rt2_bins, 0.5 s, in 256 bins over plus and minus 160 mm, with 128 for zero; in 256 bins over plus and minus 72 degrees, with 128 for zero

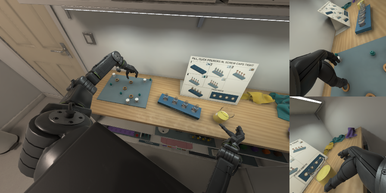R 557 -265 925, 89 38 -26, 40 -92 0, 81, tips 13 -10 103, 18 89 104, 3 90 105, -11 90 102, -24 88 86. L 572 449 961, 0 0 -100, -77 64 0, 50, tips 13 -8 105, 20 -71 105, 5 -71 105, -8 -34 56, -18 -33 50. Base. Head 32 52. Camera 117 42 1473, 52 33 -79, 53 -85 0

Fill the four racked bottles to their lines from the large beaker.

0 167 145 116 128 128 128 0 128 128 128 128 128 128 128 128 128 128 128 128 128 128 128 128 128 128 128 128 128 95 128 128 128 128 128 128 128 128 128 128 128 128 128 128 128 128 128 128 128 128
